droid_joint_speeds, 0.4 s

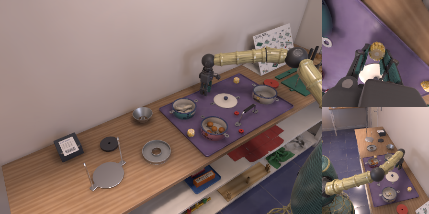R joints 118 26 54 71 -59 -78 24, 915 -188 60, 0 -1 -100, 17 -99 1, 39. Torso joints 499. Base. Camera 134 975 1087, 55 -53 -65, -70 -71 -3

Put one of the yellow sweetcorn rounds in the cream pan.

[0.31, 0.46, -0.13, 0.59, -0.09, 0.03, 0.26, 0.66, -0.001, 0.000, 0.000, 0.000]
